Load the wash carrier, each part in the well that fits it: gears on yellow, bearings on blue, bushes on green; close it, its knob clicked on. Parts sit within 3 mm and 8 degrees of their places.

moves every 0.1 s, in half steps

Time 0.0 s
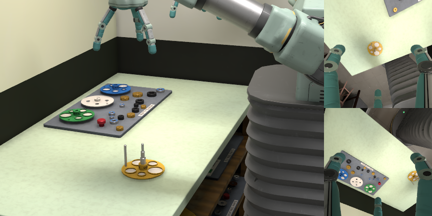C519 R523567660500600500473500404142t500418647i571541647m429541647e578535694 L476571581500600500527500596142t500582647i571459647m429459647e497520514

R501496497 L503498497
hold
hold
hold
R503498497
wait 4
R501498496t500501500i499500500m501500500
R501504491500498500500t500509500i492496500m508496500
R502514482503494501500t500512500i490494500m510494500
R501526472503490501500t500511500i491494500m509494500
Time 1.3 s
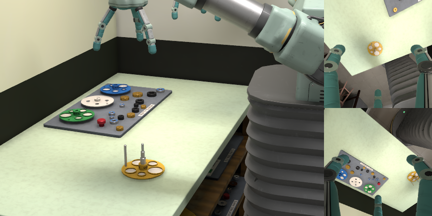C519 R523568659500600500474500403128t500428647i562536647m438536647e578536694 L476571581500600500527500596142t500582647i571459647m429459647e497520514

R502538463502490499500t500508499i491495499m509495499
R500544460500488500500t500506500i491495500m509495500
R501548457500488500500t500505500i491495500m509495500
R501548455500488500500t500506500i490494500m510494500
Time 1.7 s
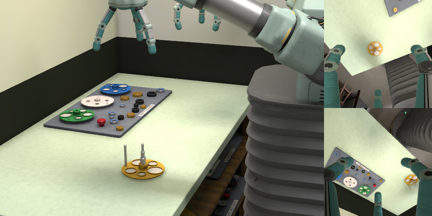C519 R523575653500600501480501402107t500436647i552530647m448530647e575540694 L476571581500600500527500596142t500582647i571459647m429459647e497520514

R501546455500488500500t500507500i490494500m510494500
R501540461500490500500t500508500i490494500m510494500
R501532468498490501500t500508500i490494499m510494499
Rt500508500i490494495m510494495
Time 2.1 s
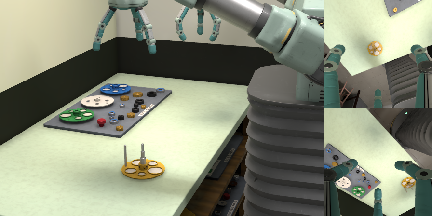C519 R523582648500600501486501401082t500445647i540523646m460523646e571545693 L476571581500600500527500596142t500582647i571459647m429459647e497520514

R502510489t500508500i490494491m510494491
Rt500508500i489493487m511493487
Rt500511495i490494490m510494490
Rt500512491i490495494m510495494
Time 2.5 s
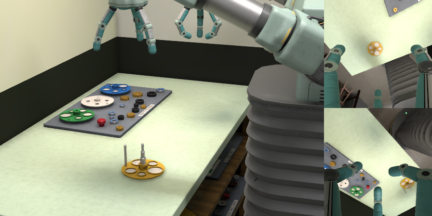C519 R523583647500600500487500401054t500457644i527515634m473515634e570546693 L476571581500600500527500596142t500582647i571459647m429459647e497520514

Rt500512489i491495498m509495498
Rt500513490i495497499m505497499
Rt500510494i496497500m504497500
R502494495t500507497i496498500m504498500
